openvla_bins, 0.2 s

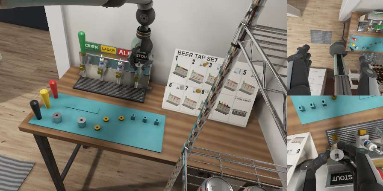R -18 -139 898, -11 75 65, -95 -27 15, 29, tips 0 -20 144, 23 13 145, 0 27 147, -23 12 144. L -584 -461 607, -12 74 66, 98 21 -5, 126, tips 0 76 145, 23 -74 147, 0 -74 147, -23 -74 147. Base. Camera 671, 12 -74 -66

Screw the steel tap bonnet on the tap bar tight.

128 129 127 118 187 180 28 128 126 128 128 129 128 128 128 128 128 129 128 128 128 128 128 128 128 255 128 128 128 128 128 128 128 128 128 128 128 128 128 128 128
